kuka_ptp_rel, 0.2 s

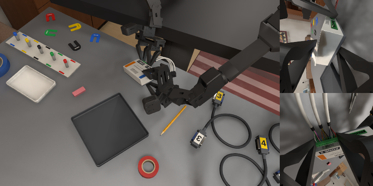R joints 67 34 105 -63 34 160, 341 -64 33, 59 12 -80, 49 73 48, 42. L joints 37 61 61 76 66 -30, 422 -34 60, -35 -84 -40, 22 34 -91, 42. Camera 857 100 689, -50 -17 -85, -38 92 4

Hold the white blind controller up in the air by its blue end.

R: GRIP(32.1)
L: PTP_REL {A1 0.01, A2 0.07, A3 -0.13, A4 -0.02, A5 -0.05, A6 0.05}
L: GRIP(19.4)
